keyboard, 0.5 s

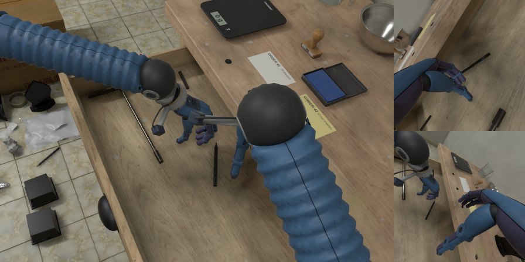R 149 577 386, 0 100 0, 31 0 95, 116, tips 15 -27 139, 23 111 142, 6 111 142, -11 111 137. L 64 803 541, -4 100 0, -99 -4 -11, 35, tips 15 -16 144, 23 -66 143, 6 -66 142, -10 -67 137. Camera 852, 8 81 58, 99 -10 0

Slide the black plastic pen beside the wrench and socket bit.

L> d62 f6 s46 e8
